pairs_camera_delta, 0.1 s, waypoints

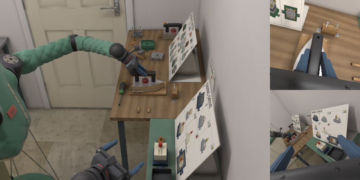R -27 217 1107, 60 -31 74, 74 56 -36, 110. L 57 -97 1862, 75 56 34, -9 60 -80, 27. Base. Camera 1151, -5 -80 -60

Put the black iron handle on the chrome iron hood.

R: position x=+0 y=+0 z=+0 rotation rx=+0.0 ry=+0.0 rz=-0.1 | L: position x=-2 y=+5 z=+4 rotation rx=+0.0 ry=-0.4 rz=+0.0 grip=-27 | base forward=+0 left=+0 turn_left=-0.1
